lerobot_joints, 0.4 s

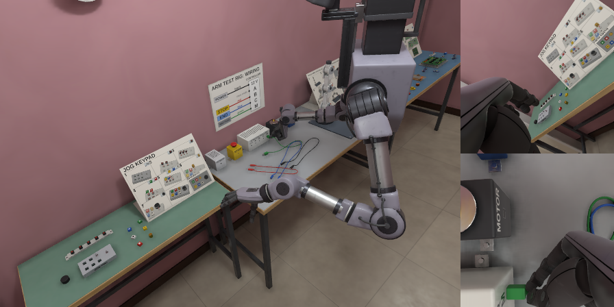R joints -1 24 85 21 -65 162, 467 -462 47, 81 14 -58, -53 -26 -80, 0, tips 13 39 125, 21 50 126, 5 44 69, -11 41 61, -27 39 56. L joints -22 32 128 0 -45 10, 440 384 263, 43 27 -86, -90 26 -36, 96, tips 15 12 123, 26 -105 124, 5 -106 125, -16 -106 122, -40 -102 103. Torso joints 577. Base. Camera 161 1093 1067, 30 -76 -58, -95 -28 -12
{"right_j1.pos": -1.3, "right_j2.pos": 23.7, "right_j3.pos": 84.6, "right_j4.pos": 21.4, "right_j5.pos": -64.7, "right_j6.pos": 161.9, "right_grip.pos": 0, "right_thumb_x.pos": 13.0, "right_thumb_y.pos": 39.0, "right_thumb_z.pos": 124.5, "right_index_x.pos": 20.6, "right_index_y.pos": 50.1, "right_index_z.pos": 125.5, "right_middle_x.pos": 5.0, "right_middle_y.pos": 43.7, "right_middle_z.pos": 69.1, "right_ring_x.pos": -11.5, "right_ring_y.pos": 40.9, "right_ring_z.pos": 61.3, "right_little_x.pos": -27.3, "right_little_y.pos": 38.5, "right_little_z.pos": 55.8, "left_j1.pos": -22.2, "left_j2.pos": 32.3, "left_j3.pos": 128.0, "left_j4.pos": 0.2, "left_j5.pos": -44.8, "left_j6.pos": 10.4, "left_grip.pos": 100, "left_thumb_x.pos": 15.0, "left_thumb_y.pos": 12.0, "left_thumb_z.pos": 123.1, "left_index_x.pos": 25.9, "left_index_y.pos": -105.4, "left_index_z.pos": 124.4, "left_middle_x.pos": 5.0, "left_middle_y.pos": -106.2, "left_middle_z.pos": 125.3, "left_ring_x.pos": -16.1, "left_ring_y.pos": -106.3, "left_ring_z.pos": 121.7, "left_little_x.pos": -39.7, "left_little_y.pos": -102.0, "left_little_z.pos": 103.2, "t1.pos": 576.7, "forward.pos": 0.0, "left.pos": 0.0, "turn_left.pos": 0.0}

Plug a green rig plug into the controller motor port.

{"right_j1.pos": -1.4, "right_j2.pos": 23.6, "right_j3.pos": 84.7, "right_j4.pos": 21.3, "right_j5.pos": -64.6, "right_j6.pos": 161.9, "right_grip.pos": 0, "right_thumb_x.pos": 15.4, "right_thumb_y.pos": 49.0, "right_thumb_z.pos": 121.5, "right_index_x.pos": 19.6, "right_index_y.pos": 40.6, "right_index_z.pos": 121.4, "right_middle_x.pos": 5.0, "right_middle_y.pos": 43.7, "right_middle_z.pos": 69.2, "right_ring_x.pos": -11.5, "right_ring_y.pos": 40.9, "right_ring_z.pos": 61.4, "right_little_x.pos": -27.3, "right_little_y.pos": 38.5, "right_little_z.pos": 55.9, "left_j1.pos": -21.9, "left_j2.pos": 32.1, "left_j3.pos": 128.0, "left_j4.pos": 0.3, "left_j5.pos": -44.9, "left_j6.pos": 10.1, "left_grip.pos": 100, "left_thumb_x.pos": 15.0, "left_thumb_y.pos": 11.9, "left_thumb_z.pos": 123.1, "left_index_x.pos": 25.9, "left_index_y.pos": -105.4, "left_index_z.pos": 124.4, "left_middle_x.pos": 5.0, "left_middle_y.pos": -106.2, "left_middle_z.pos": 125.3, "left_ring_x.pos": -16.1, "left_ring_y.pos": -106.3, "left_ring_z.pos": 121.7, "left_little_x.pos": -39.7, "left_little_y.pos": -102.0, "left_little_z.pos": 103.2, "t1.pos": 576.9, "forward.pos": 0.1, "left.pos": 0.0, "turn_left.pos": 0.0}
